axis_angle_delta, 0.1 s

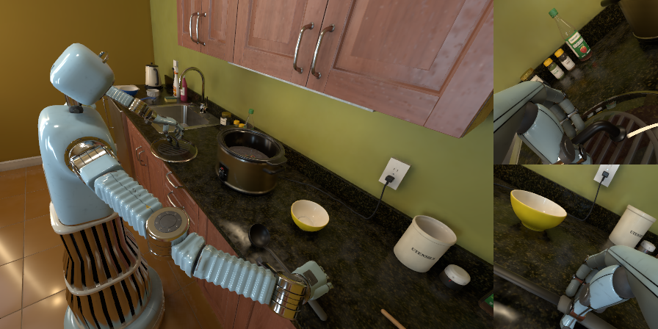R 454 -694 27, 2 23 -97, 100 -7 0, 33, tips 16 65 127, 25 114 127, 6 116 127, -11 116 122, -28 118 106. L 464 262 79, 0 0 -100, -100 0 0, 38, tips 17 -62 127, 25 -118 127, 6 -117 127, -11 -117 123, -27 -115 107. Camera 25 -849 652, 58 63 -52, 78 -61 13

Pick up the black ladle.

right position: 0.0 -0.1 0.0; rotation: -0.97 -0.17 -0.17 0.1; gripper: 3.5; thumb: 0.0 -0.2 0.0; index: 0.0 0.1 0.0; middle: 0.0 -0.1 0.0; ring: 0.0 0.0 0.0; little: 0.0 0.0 0.0
left position: 0.0 0.0 0.6; gripper: 3.7; thumb: -0.1 0.3 0.1; index: 0.0 0.1 0.0; middle: 0.0 -0.1 0.0; ring: 0.0 -0.1 0.0; little: 0.0 -0.6 0.0
